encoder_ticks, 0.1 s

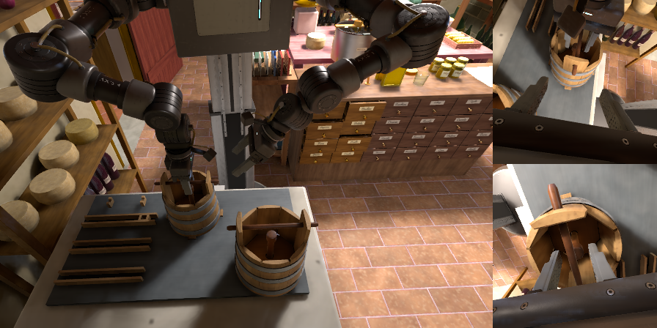R joints 81 27 -112 111 -67 -17 -91, 424 -187 175, 0 2 -100, 99 -12 0, 42. L joints 83 20 -111 106 -28 -1 -108, 438 -40 263, -8 -67 -74, -99 12 0, 80. Torso joints 937. Base. Camera 973 -92 774, -71 10 -70, 16 99 -1
2965,2359,775,3317,1283,1853,1012,42,2993,2281,784,3258,1730,2033,823,80,937,0,0,2048

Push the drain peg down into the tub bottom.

2951,2357,772,3301,1294,1843,996,42,2993,2281,784,3258,1730,2033,823,80,937,0,0,2048
